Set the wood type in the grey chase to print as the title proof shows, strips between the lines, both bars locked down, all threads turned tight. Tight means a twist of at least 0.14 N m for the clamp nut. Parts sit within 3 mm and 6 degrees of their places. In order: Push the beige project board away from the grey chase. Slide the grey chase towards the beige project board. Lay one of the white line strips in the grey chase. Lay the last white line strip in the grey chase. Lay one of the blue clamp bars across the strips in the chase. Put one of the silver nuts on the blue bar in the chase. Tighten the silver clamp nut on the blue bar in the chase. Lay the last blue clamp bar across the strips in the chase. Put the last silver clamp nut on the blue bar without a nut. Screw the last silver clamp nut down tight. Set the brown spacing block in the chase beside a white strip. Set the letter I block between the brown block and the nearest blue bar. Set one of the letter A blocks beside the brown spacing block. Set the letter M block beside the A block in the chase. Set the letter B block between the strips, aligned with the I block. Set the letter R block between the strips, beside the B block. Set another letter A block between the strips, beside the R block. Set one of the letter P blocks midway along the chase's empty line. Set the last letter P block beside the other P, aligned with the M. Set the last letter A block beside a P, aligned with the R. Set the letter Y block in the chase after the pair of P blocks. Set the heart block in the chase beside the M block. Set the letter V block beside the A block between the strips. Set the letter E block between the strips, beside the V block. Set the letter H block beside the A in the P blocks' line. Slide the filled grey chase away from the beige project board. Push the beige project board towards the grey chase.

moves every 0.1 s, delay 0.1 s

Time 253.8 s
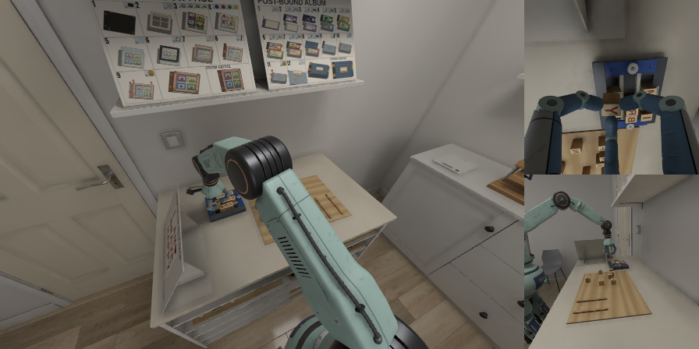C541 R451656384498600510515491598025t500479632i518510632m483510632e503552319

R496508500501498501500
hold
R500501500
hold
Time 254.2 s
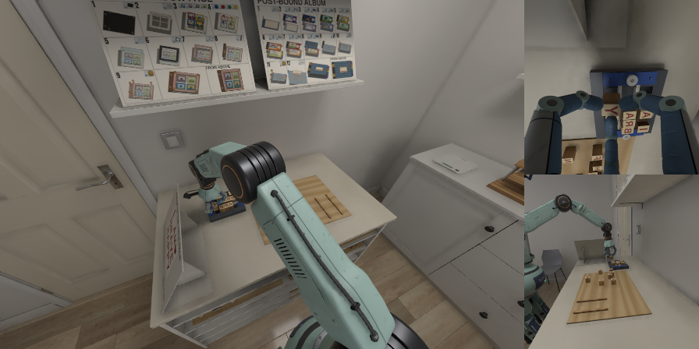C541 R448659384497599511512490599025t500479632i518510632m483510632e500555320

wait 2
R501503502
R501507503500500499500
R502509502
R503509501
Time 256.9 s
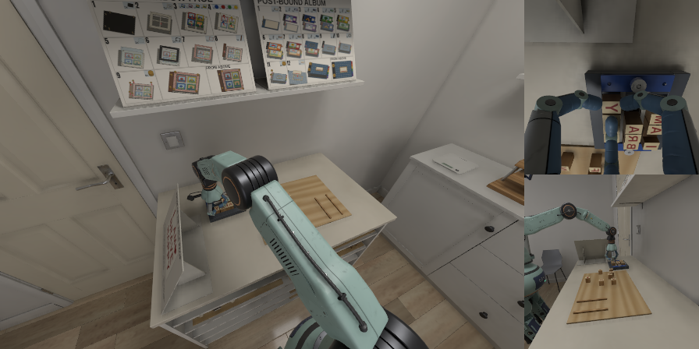C541 R449668385502600500511500599029t500476632i519511632m481511632e498568325

Rm499501500
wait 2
R500495500i501501500m499501500
R503490499
R518485496
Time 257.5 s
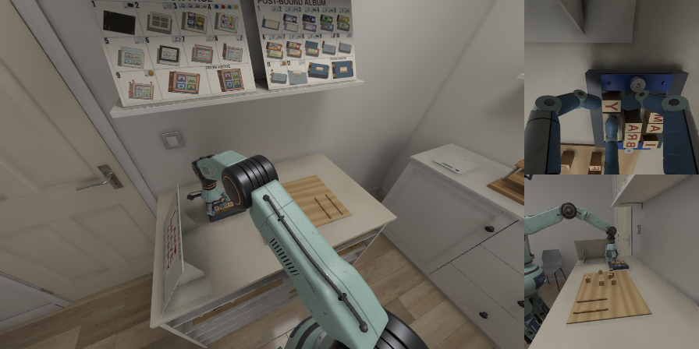C541 R450666385502600500511500599032t500476632i521512632m480512632e498566325

R536484493
R550488490
R559494488499501500500
R562498488500502500500
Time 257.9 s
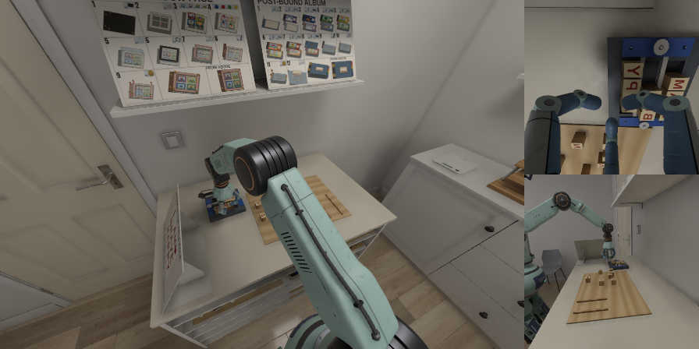C541 R467661382502600500511500599032t500476632i521512632m479512632e506554323

R562500488
R563500487500501500500
R563499487
R562499488500501500500
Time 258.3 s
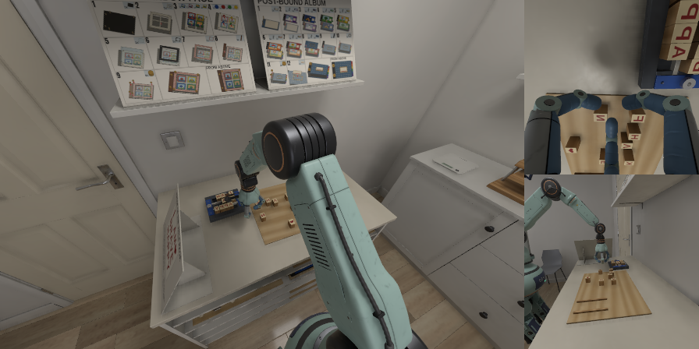C541 R494661377501600500514500599032t500476632i521512632m479512632e520541320

R561500488500502500500
R563500487
R561501487
R553505489499501499500
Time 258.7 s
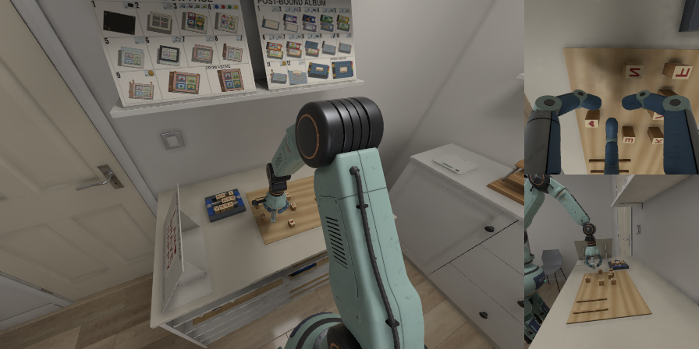C541 R522661371500600500515500599032t500476632i521512632m479512632e534533317

R542509492
R526511495500501499500
R510509498
hold
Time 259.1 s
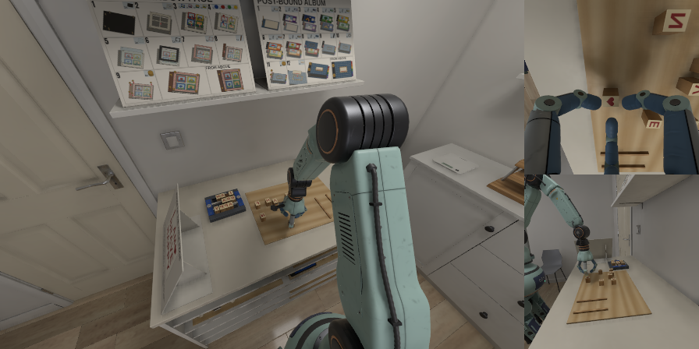C541 R537665368500600500516500599032t500476632i521512632m479512632e542532318

R500501500500500500500
hold
hold
hold
R500505500
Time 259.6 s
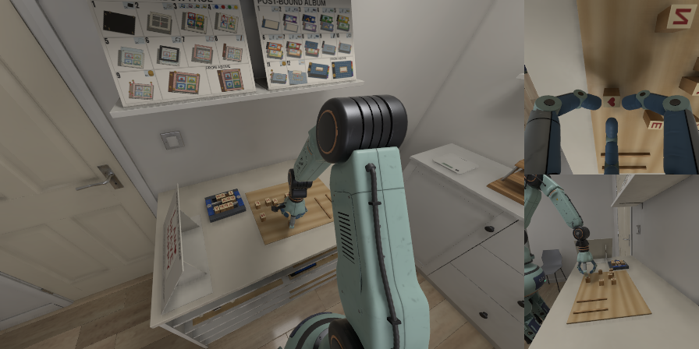C541 R537666368500600500516500599032t500476632i521512632m479512632e542532318

R500510500
R499511500
R499509500
R500506500
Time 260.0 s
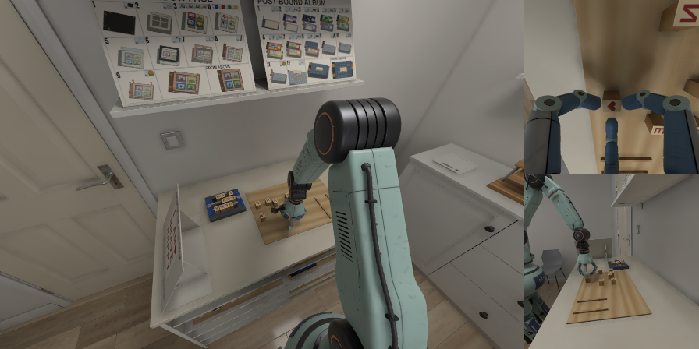C541 R537669368500600500516500599032t500476632i521512632m479512632e542534320

R500504500
R500503500
hold
hold
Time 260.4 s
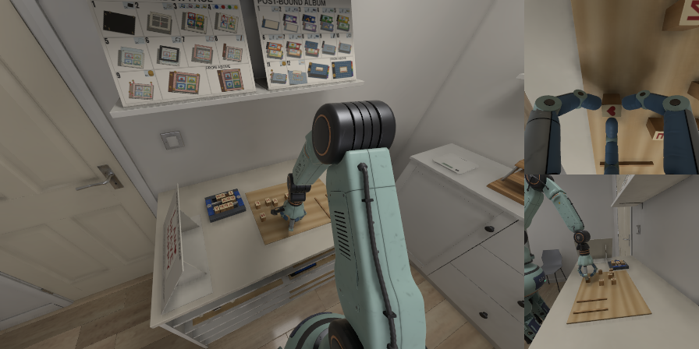C541 R537671368500600500516500599032t500476632i521512632m479512632e542535322

Rt500505500i496498500m504497500
hold
hold
Rt500498500i501500500m501500500
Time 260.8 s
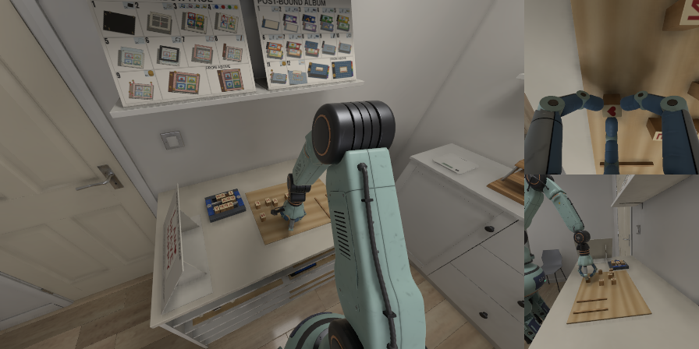C541 R537671368500600500516500599026t500479632i518511632m481511633e542535322

Rt500501499i497498498m504498497
Rt500502499i496497498m505497497
Rt500503499
hold
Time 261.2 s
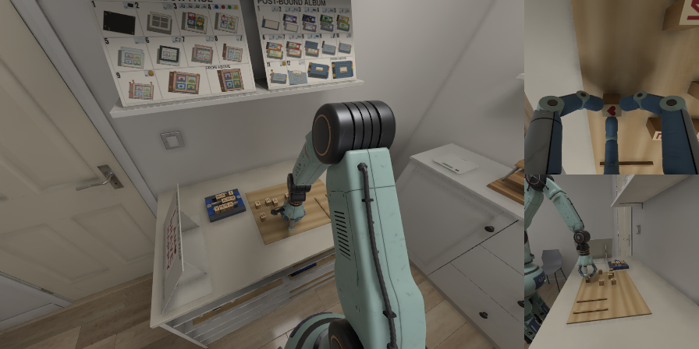C541 R537671368500600500516500599025t500479632i518510632m482510632e542535322

Ri496498498
hold
Rt500503498i495497497m505497497
R500500500t500504498i494497497m506497497
R500495500
R499488500t500505497i493496496m507496496
R491475503i492496495m508495495
R480464507501499500500
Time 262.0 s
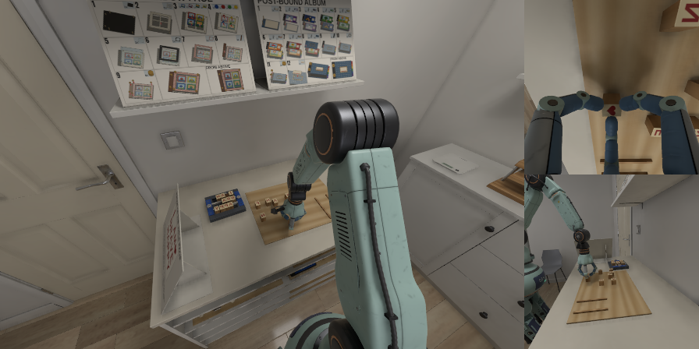C541 R537668368500600500516500599025t500479632i518510632m482510632e542534320

R462470513t500506496i491495494m510495494
R448483519501499501500
R441493522501499501500
R439498522502499501500
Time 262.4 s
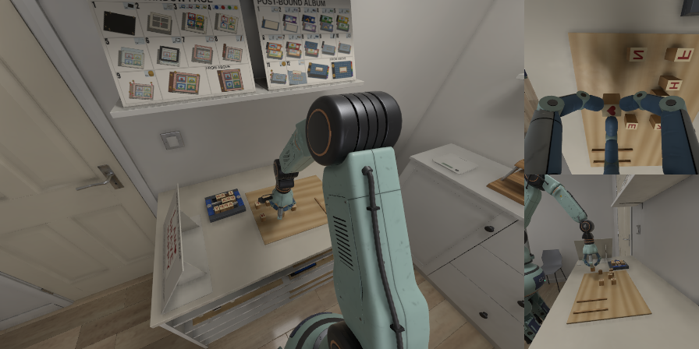C541 R521656374500600502515498599025t500479632i518510632m482510632e536530315

R439500521502499501500
R438500521502499502500
R438501522502499502500
R439501522502499501500
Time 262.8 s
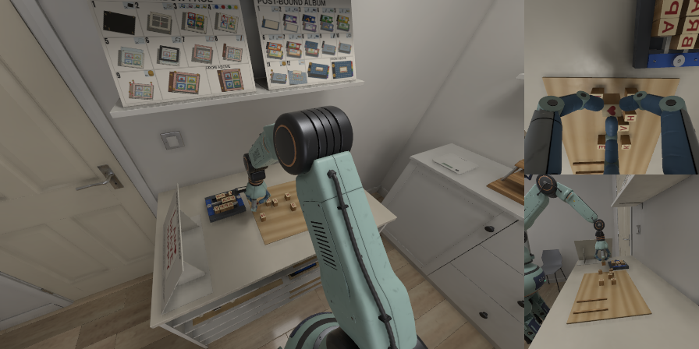C541 R494655383499600504514496599025t500479632i518510632m482510632e523538319

R439501522503499501500
R439501522503499502500
R439502521502499502500
R440502521502499502500
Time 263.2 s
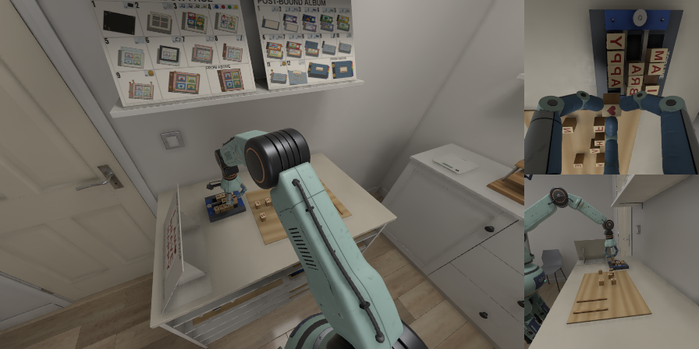C541 R467655392498600507513493599025t500479632i518510632m482510632e510552324

R446505520
R456508517502499501500
R474510510
R488508504
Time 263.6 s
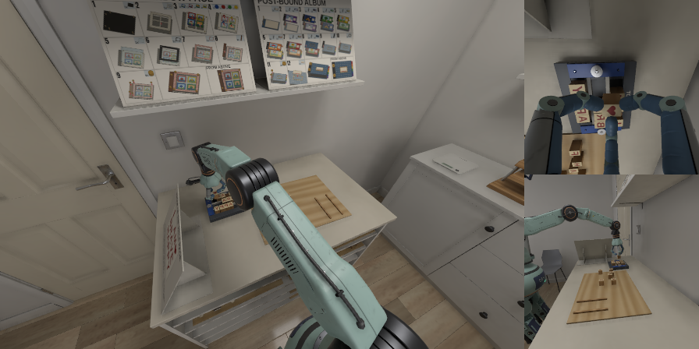C541 R444657400497600509512492599025t500479632i518510632m482510632e498574328

R497504502
hold
hold
hold
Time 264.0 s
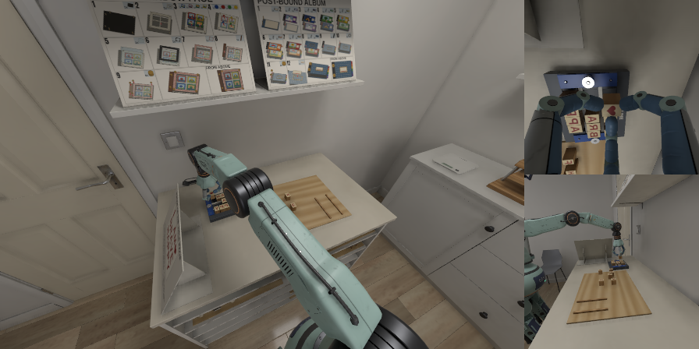C541 R441659401496599510512491599025t500479632i518510632m482510632e496580329

R501505501
R501509501
R502510501
R503508501
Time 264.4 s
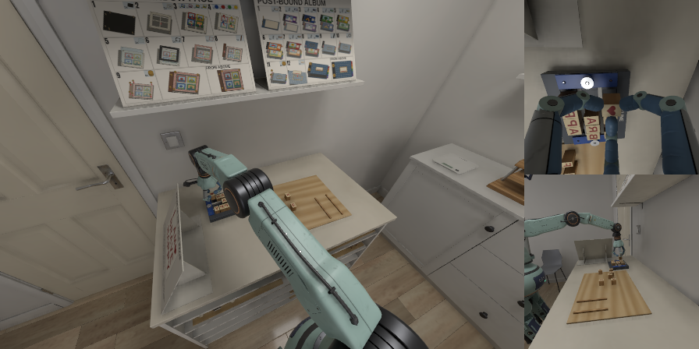C541 R441662402496599510512491599025t500479632i518510632m482510632e496581329

R503507501500500499500
R502507501
R501507501
R501506500
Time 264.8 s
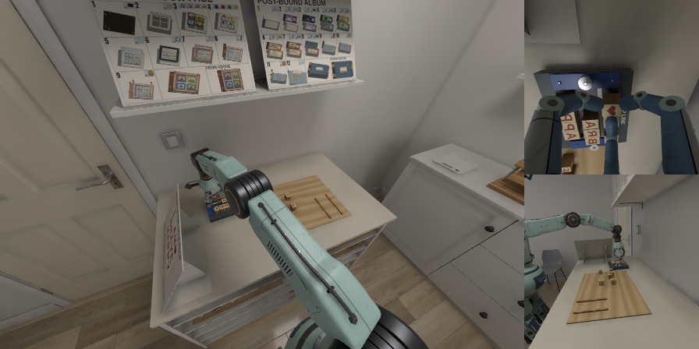C541 R442665402497599510512491599025t500479632i518510632m482510632e496582330

R501504499
R501502499
R500503501498500499500
R500504501496500498500
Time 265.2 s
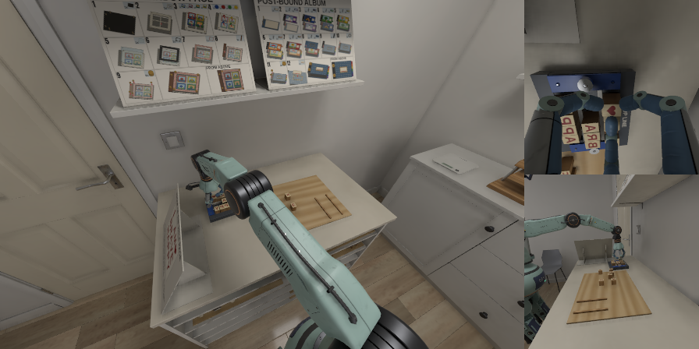C541 R442666402497600509512491599025t500479632i518510632m483510632e496585330

R499505501497500499500
R499503501
R500502500
hold
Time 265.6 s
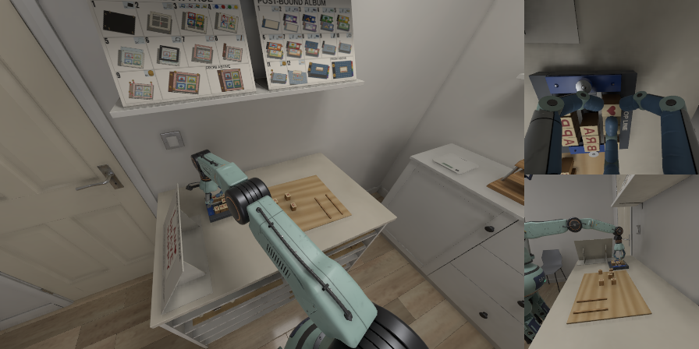C541 R442668402499600506512494599025t500479632i518510632m482510632e495590331

hold
Rt500505498i493496496m507496496
Rt500502499i498499499m503499499
Rt500499500i501501500m499501500
Rt500498500i502501500m498501500
hold
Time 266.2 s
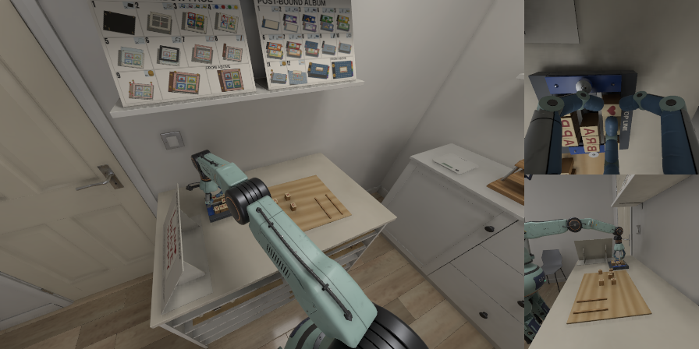C541 R442668402499600506512494599025t500479632i518510632m482510632e495590331

Rm498501500
Rt500499500
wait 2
R500495500t500499500i501501500m499501500
R504490501
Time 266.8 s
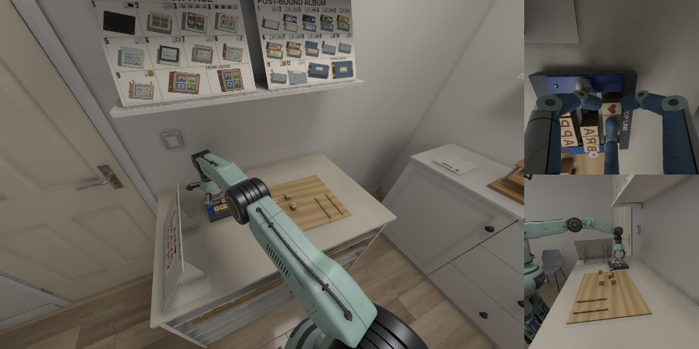C541 R442668402499600506512494599029t500477632i520511632m480511632e495590331

R519485500499501500500m499501500
R538484498
R553488497499501500500t500499501
R562494497498501499500
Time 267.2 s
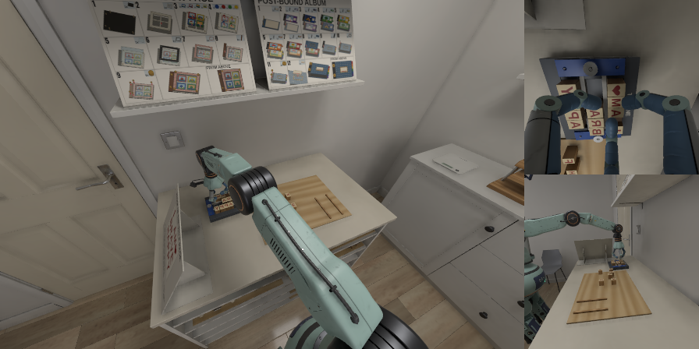C541 R450663402499600506512495599032t500476632i521512632m479512632e500577331

R564498497498501499500
R565500497498501499500
R565500497498502499500
R564500497498502499500
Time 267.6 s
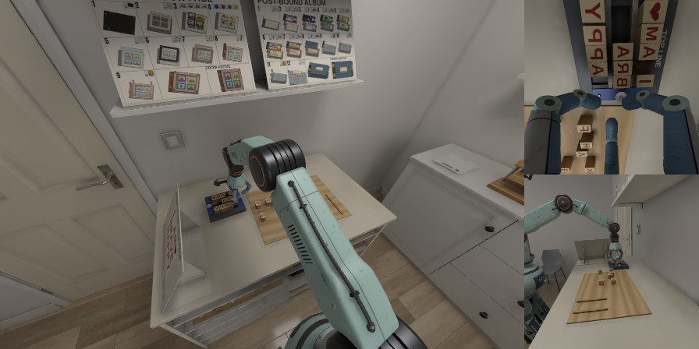C541 R478661401499600503514497599032t500475633i521512632m479512632e514558331

R565500497498501499500
R563501497498501499500
R555504498
R545508498499501499500
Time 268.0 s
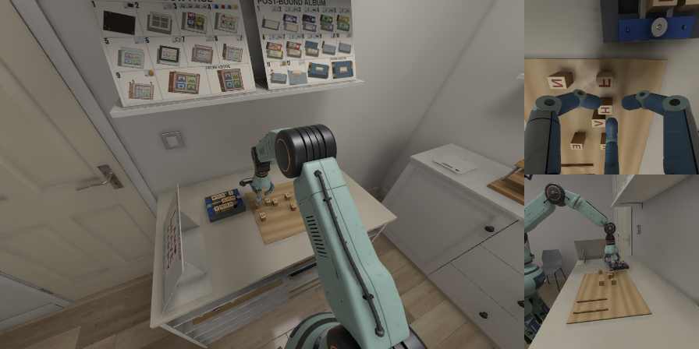C541 R506662400499600501516499599032t500475633i521512632m479512632e528550331

R527509499
R511509500
R503506500
hold
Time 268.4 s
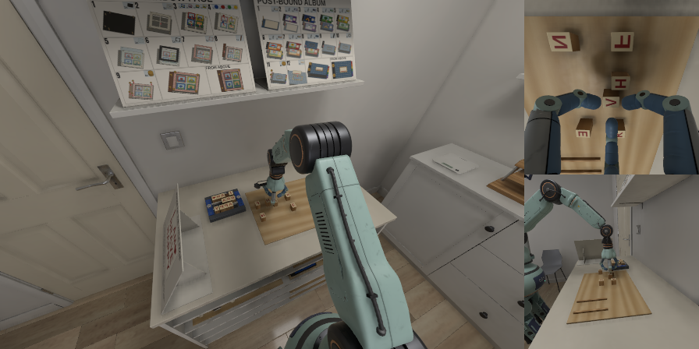C541 R520666399500600500517500599032t500475633i521512632m479512632e534550332

hold
hold
hold
R500504500
R501509500
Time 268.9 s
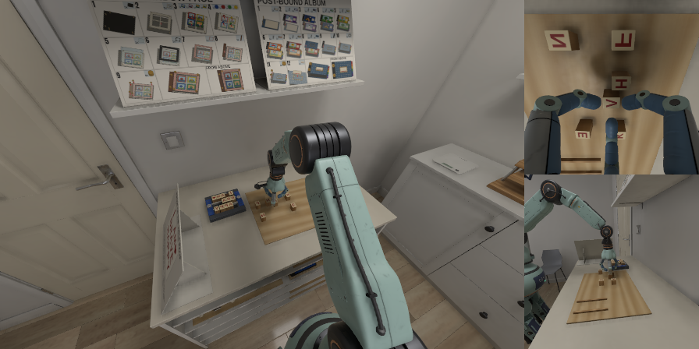C541 R520666399500600500517500599032t500475633i521512632m479512632e534550332

R501510500
R500509500
R500507500
R500504500500501500500
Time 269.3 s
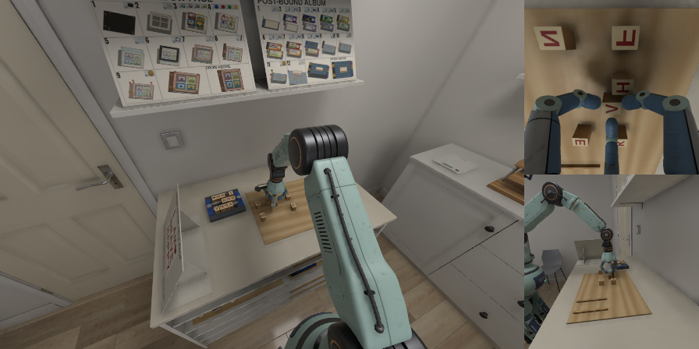C541 R520670399500600500517500599032t500475633i521512632m479512632e534552334

R500502500
hold
hold
Rt500505500i496498501m504498501
hold
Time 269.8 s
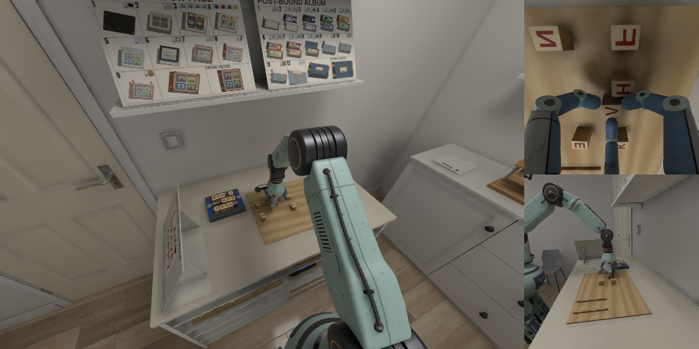C541 R520671399500600500517500598032t500475633i521512632m479512632e534553334

Rt500505500i496498500m504497500
Rt500499500i499499500m501499500
Rt500502498i496497497m504497497
Ri495497496m505497496
